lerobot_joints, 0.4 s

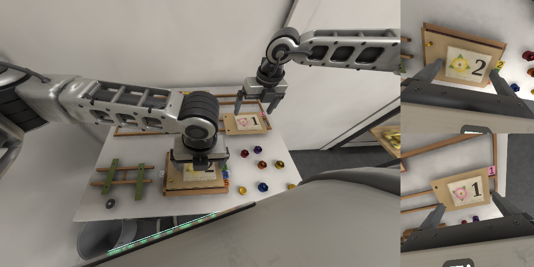R joints 99 70 -106 117 -91 82 -120, 379 -302 861, 0 0 -100, -24 -97 0, 110. L joints 85 1 -96 115 82 -86 100, 249 -62 839, 1 0 -100, -24 -97 0, 110. Torso joints 344. Base. Head -17 55. Camera 109 -21 1206, 55 -17 -82, -29 -96 0
{"right_j1.pos": 98.6, "right_j2.pos": 70.1, "right_j3.pos": -105.7, "right_j4.pos": 117.1, "right_j5.pos": -90.8, "right_j6.pos": 81.9, "right_j7.pos": -119.5, "right_grip.pos": 100, "left_j1.pos": 85.0, "left_j2.pos": 1.1, "left_j3.pos": -96.4, "left_j4.pos": 114.6, "left_j5.pos": 82.4, "left_j6.pos": -86.3, "left_j7.pos": 100.1, "left_grip.pos": 100, "t1.pos": 344.0, "forward.pos": 0.0, "left.pos": 0.0, "turn_left.pos": 0.0, "pan.pos": -17.0, "tilt.pos": 55.0}

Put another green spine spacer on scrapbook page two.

{"right_j1.pos": 101.2, "right_j2.pos": 69.9, "right_j3.pos": -108.5, "right_j4.pos": 117.2, "right_j5.pos": -90.3, "right_j6.pos": 81.1, "right_j7.pos": -119.5, "right_grip.pos": 100, "left_j1.pos": 88.9, "left_j2.pos": 14.9, "left_j3.pos": -95.1, "left_j4.pos": 124.2, "left_j5.pos": 86.2, "left_j6.pos": -86.2, "left_j7.pos": 95.6, "left_grip.pos": 35, "t1.pos": 343.5, "forward.pos": -0.1, "left.pos": 0.0, "turn_left.pos": 0.0, "pan.pos": -17.0, "tilt.pos": 55.0}
